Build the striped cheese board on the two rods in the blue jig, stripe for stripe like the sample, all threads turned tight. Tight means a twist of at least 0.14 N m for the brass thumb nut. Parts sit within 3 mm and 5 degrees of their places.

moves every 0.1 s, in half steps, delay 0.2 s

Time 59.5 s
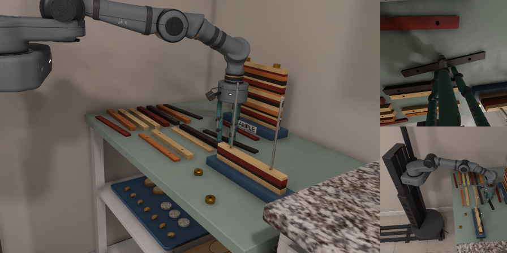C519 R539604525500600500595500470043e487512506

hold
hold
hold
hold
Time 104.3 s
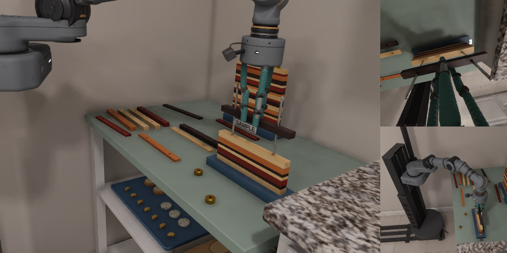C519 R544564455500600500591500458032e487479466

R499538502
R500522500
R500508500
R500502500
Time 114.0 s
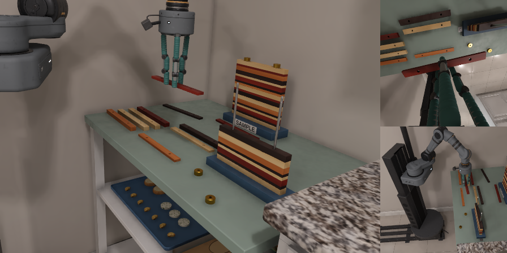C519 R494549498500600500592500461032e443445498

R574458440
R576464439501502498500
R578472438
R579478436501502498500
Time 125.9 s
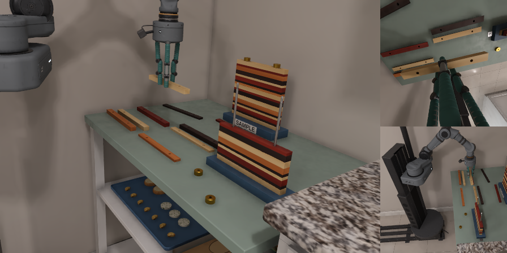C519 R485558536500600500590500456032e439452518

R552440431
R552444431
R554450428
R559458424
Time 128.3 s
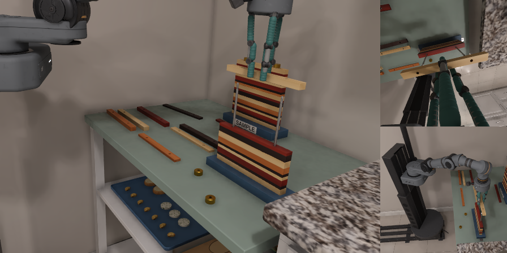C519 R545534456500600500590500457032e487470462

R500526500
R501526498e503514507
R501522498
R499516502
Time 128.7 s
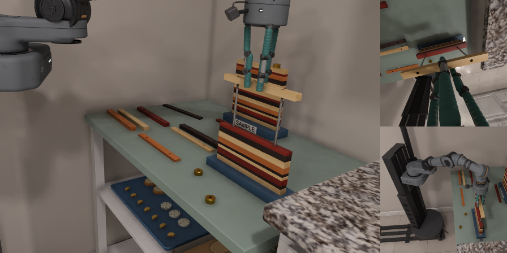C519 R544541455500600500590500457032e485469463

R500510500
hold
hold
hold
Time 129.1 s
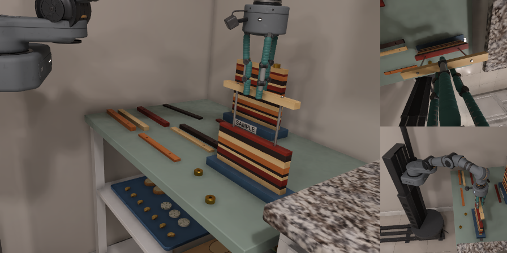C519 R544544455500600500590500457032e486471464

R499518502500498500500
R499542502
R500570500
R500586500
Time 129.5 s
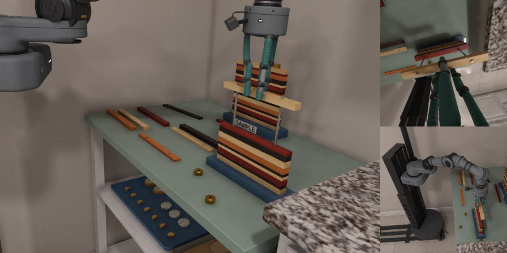C519 R544546455500600500591500458032e486472464

R500584500
R500570500498500499490
R500548500
R500528500500500500500
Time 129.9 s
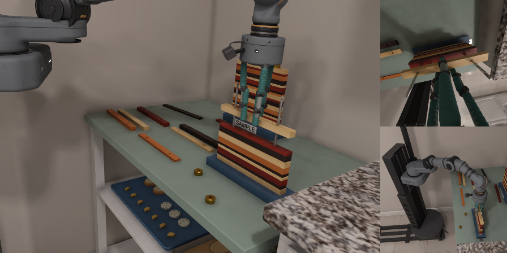C519 R544563455500600500591500458032e487479465

R500510500e502512501
Re498510503
hold
hold
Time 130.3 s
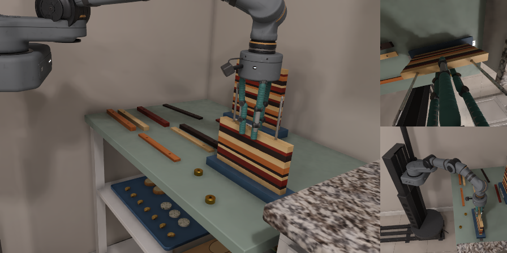C519 R544570455500600500591500458032e488483466

R500500500500500500512
hold
hold
hold
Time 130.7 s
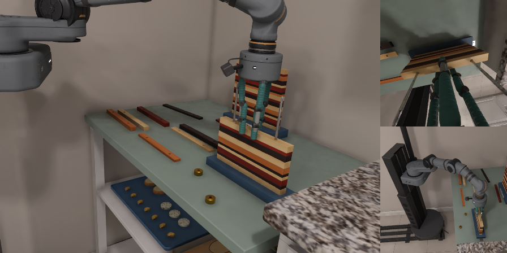C519 R544570455500600500591500458032e488483466

hold
hold
R500476500
R500446500
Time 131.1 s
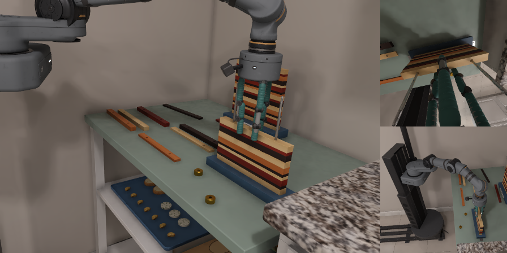C519 R544570455500600500591500458044e488483466

R500418500
R498400499
R496392502
R488396509
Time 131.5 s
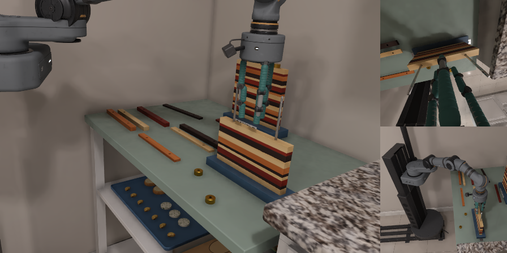C519 R544557455501600500591499458044e487477466

R464414527
R440436548
R422466562
R414492567e422448565
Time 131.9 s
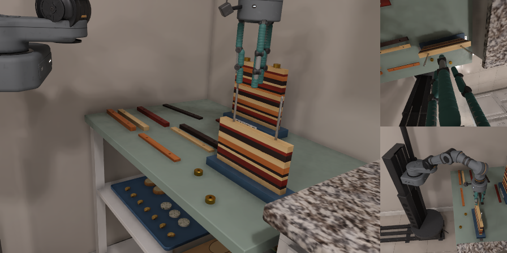C519 R539536459501600500591499458044e482465467

R414516567e425462564
R418532564501502503500e432474557
R424550559e445484548
R429564555
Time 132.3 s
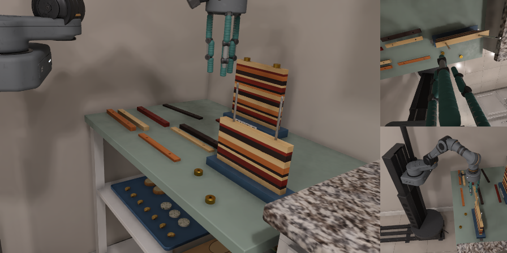C519 R521536473501600500591499458044e465452480

R436574550
R441580546
R442580544
R442580544
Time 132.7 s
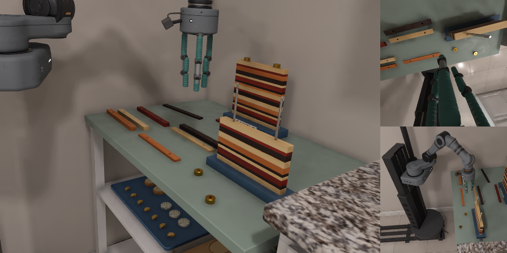C519 R505551485500600500590500457044e454450490

R441580546
R441580546
R442580544
R443580543
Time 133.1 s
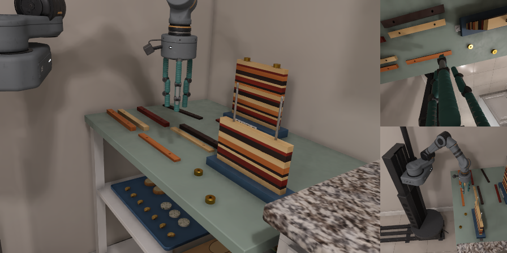C519 R493569495500600500590500457044e450454496

R449582541
R455580535e500550526
R472568523500502500500
R490552508
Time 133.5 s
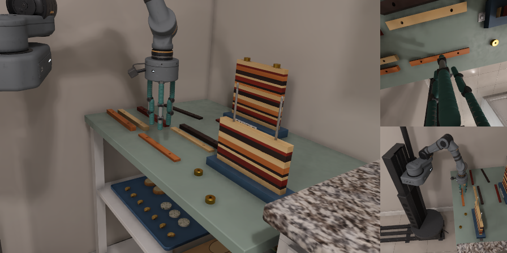C519 R481587504500600500590500457044e450461502

R498528499
R500508500
hold
hold
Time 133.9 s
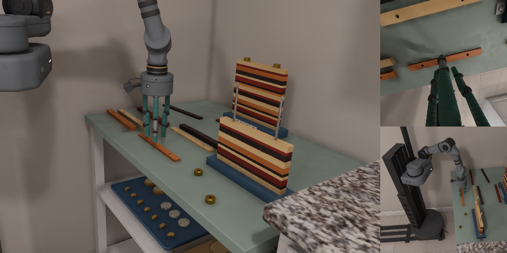C519 R478597506500600500590500456044e452470504

hold
hold
R501500498
R503500499
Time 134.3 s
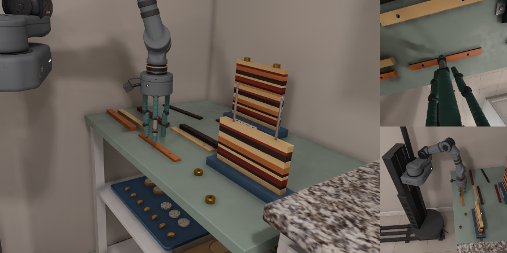C519 R478597506500600500590500456044e452470505

R503500499
hold
hold
R501510494500498500500
R504522490
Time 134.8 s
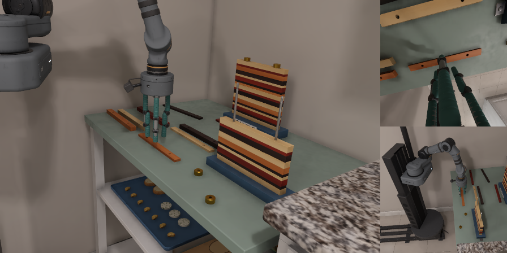C519 R478597506500600500590500457044e452470504

R504526493
R501524498
R500520500
R500516500
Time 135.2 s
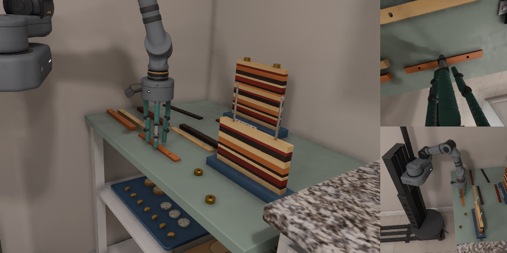C519 R479601505500600500590500457044e455473503

R500508500
hold
hold
R500500500500500500480
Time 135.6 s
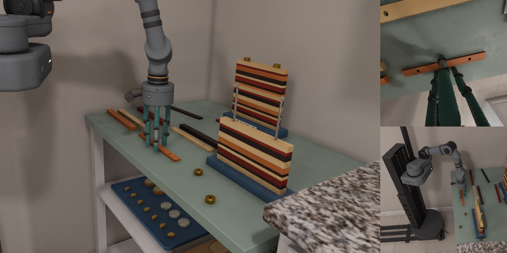C519 R479604505500600500590500457044e456476503

hold
hold
hold
hold
hold
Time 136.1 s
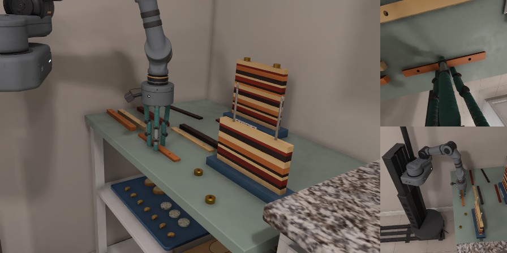C519 R479604505500600500590500457034e456476503

hold
hold
hold
hold
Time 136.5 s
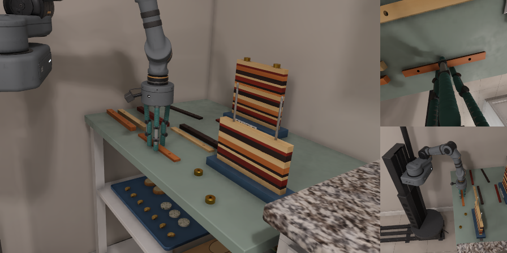C519 R479604505500600500590500457032e456476503

R500476500
R501448498
R505426496
R514414490500500500500
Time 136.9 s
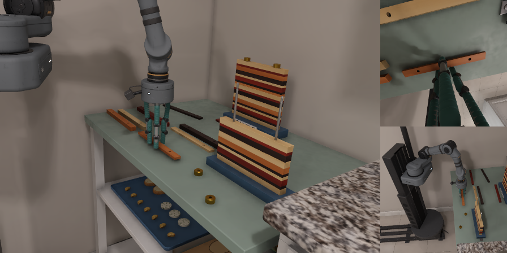C519 R479600505500600500590500457032e455474503

R530414478
R546418467
R558422459
R564424453
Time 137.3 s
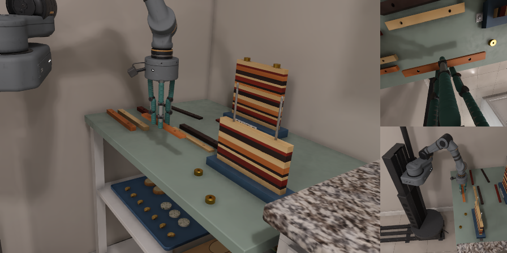C519 R484582501501600500590499457032e450461501

R566426449
R566426449
R568426450
R567428452e522498471
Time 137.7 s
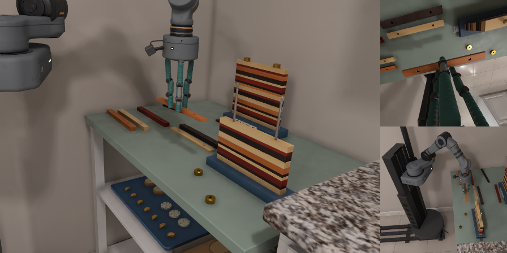C519 R497565491500600500590500457032e452454495

R567428452
R567426452
R569428449
R573434446
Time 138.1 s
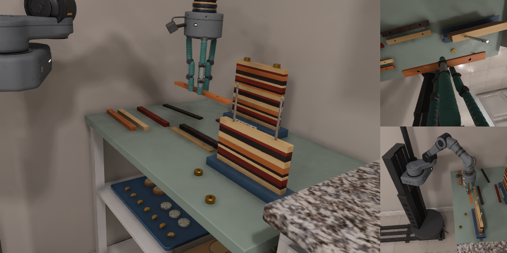C519 R512548481500600500590500457032e457452488

R577444444
R582456440
R587474436
R587490436
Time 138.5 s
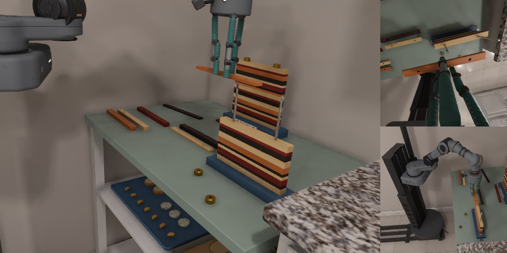C519 R527534469500600500590500457032e468454479

R572502448
R550506465
R525504482
hold
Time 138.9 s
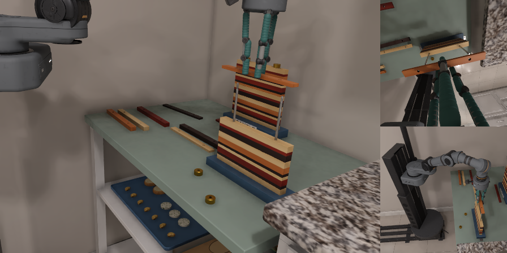C519 R544532457499600500590501457032e485467464

hold
R502500501
hold
hold
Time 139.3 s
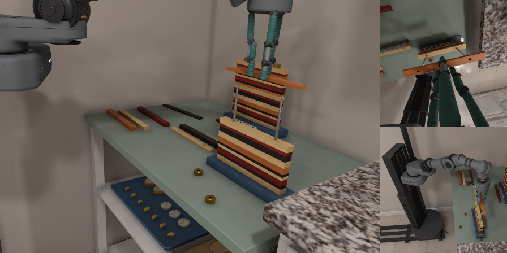C519 R545533456500600500591500457032e488471461

hold
hold
R499500502
hold
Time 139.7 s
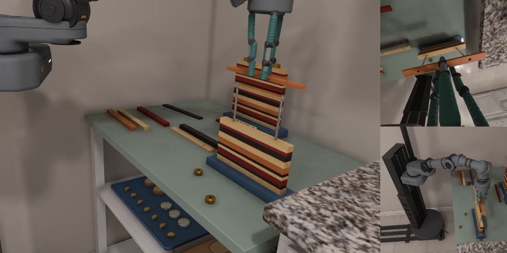C519 R546533456500600500590500457032e488471461

hold
hold
R493514496
R489526491
R491528495
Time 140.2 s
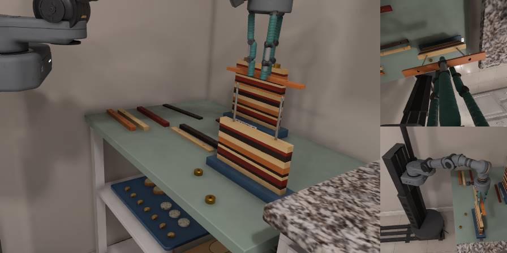C519 R545533456500600500590500457032e488471461

R497526498499500502500
R501526498
R501526498
R500522500
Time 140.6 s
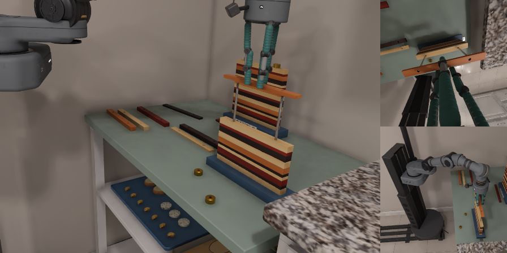C519 R544539455500600500590500457032e486470463

R499516502e498510508
R500510500
hold
hold
